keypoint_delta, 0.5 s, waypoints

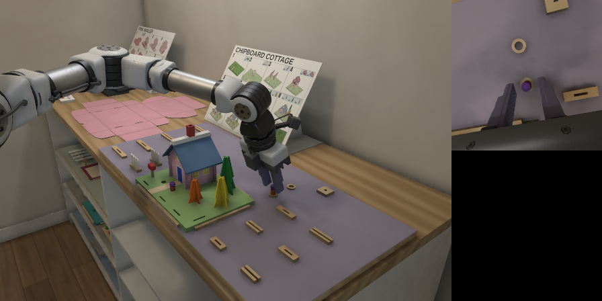R 107 431 753, 26 95 19, 58 0 -81, 32. Base. Camera 481, 0 42 91, 100 1 0

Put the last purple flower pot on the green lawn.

R498504500514500483490499517 B500500500
